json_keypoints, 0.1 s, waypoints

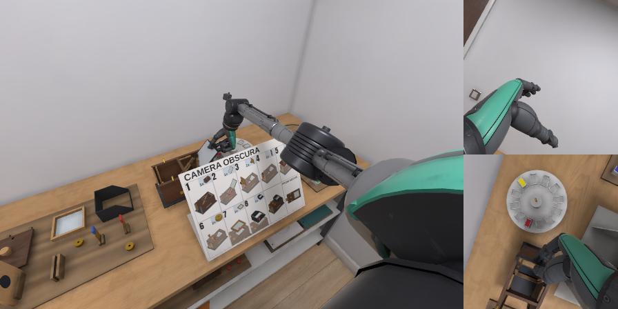R 653 -283 158, 30 73 -61, -3 -64 -77, 1, tips 15 37 124, 23 52 126, 6 53 125, -11 43 56, -22 42 51. L 381 459 682, 69 -71 -15, -69 -58 -44, 96, tips 15 12 123, 21 -106 124, 4 -106 125, -13 -107 122, -28 -104 102. Base. Head -30 41. Camera 76 -42 666, 65 -37 -66, -50 -87 0
{"right": {"points": [616.8, -370.4, 231.8, 653.6, -276.3, 166.2, 653.0, -289.7, 150.0], "thumb": [14.8, 36.8, 123.9], "index": [23.2, 52.2, 125.6], "middle": [5.8, 53.4, 125.2], "ring": [-10.5, 42.5, 56.1], "little": [-22.0, 41.9, 51.2]}, "left": {"points": [298.1, 544.3, 699.4, 341.0, 425.7, 656.3, 420.9, 492.9, 706.8], "thumb": [15.0, 12.0, 123.1], "index": [21.1, -105.6, 124.2], "middle": [4.0, -106.2, 125.3], "ring": [-12.6, -106.9, 121.5], "little": [-28.1, -104.4, 102.2]}, "base": [0.0, 0.0, 0.000], "head": [-0.520, 0.717]}

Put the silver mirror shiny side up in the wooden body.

{"right": {"points": [615.4, -362.5, 227.5, 653.0, -270.5, 159.5, 652.5, -283.6, 144.4], "thumb": [16.1, 46.6, 120.7], "index": [21.9, 46.6, 123.5], "middle": [6.1, 49.8, 122.9], "ring": [-9.8, 42.1, 56.4], "little": [-21.6, 41.9, 51.2]}, "left": {"points": [297.4, 544.1, 699.8, 340.4, 425.7, 656.3, 420.3, 492.9, 706.8]}, "base": [0.1, -0.6, 0.000], "head": [-0.517, 0.715]}
